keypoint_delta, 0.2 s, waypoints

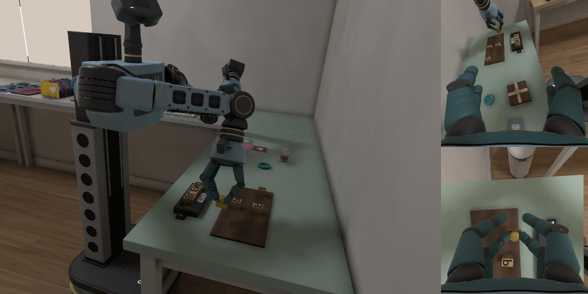R 28 342 588, -11 91 -40, -96 1 29, 24, tips 19 -20 131, 19 20 131, -19 14 132, -19 -14 133. L 39 220 1038, -14 56 -82, -91 26 33, 112, tips 19 66 131, 19 -66 131, -19 -66 131, -19 66 131. Camera 428, 3 35 94, 100 -8 0

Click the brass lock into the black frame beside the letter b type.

R425502537505500500496499500t500500500i500500500m500485494r500513495 L500500501501500499501500499
